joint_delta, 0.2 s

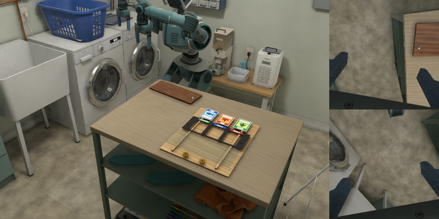R joints -9 125 37 120 -48 91 -134, 317 -270 243, 0 0 -100, 0 100 0, 110. L joints 124 30 -96 98 -59 97 -111, 405 99 243, 0 0 -100, 0 100 0, 110. Torso joints 312. Base. Camera 1375 1561 875, -52 -67 -53, -79 61 1

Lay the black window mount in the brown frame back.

B485532490
